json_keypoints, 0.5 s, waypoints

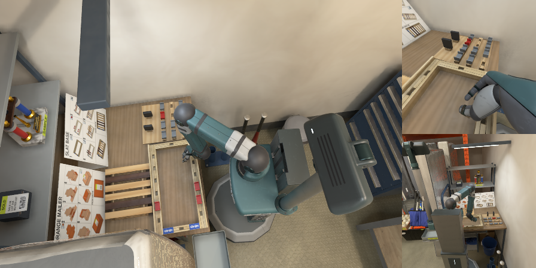R 392 -186 91, 51 33 -79, 3 -93 -37, 6, tips 15 32 124, 15 62 126, 6 43 75. Base. Camera 265 345 1640, 1 -41 -91, -100 5 -3
{"arm": {"points": [330.7, -226.0, 186.5, 391.7, -174.5, 96.1, 392.4, -198.4, 86.6], "thumb": [14.9, 31.9, 124.1], "index": [15.3, 61.8, 125.8], "middle": [6.4, 43.4, 74.8]}, "base": [0.0, 0.0, 0.000]}

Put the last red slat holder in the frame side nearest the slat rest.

{"arm": {"points": [405.4, -397.3, 192.8, 468.4, -365.9, 94.8, 469.4, -391.1, 90.7], "thumb": [15.2, 31.3, 124.4], "index": [14.7, 62.3, 125.6], "middle": [6.4, 43.5, 74.7]}}
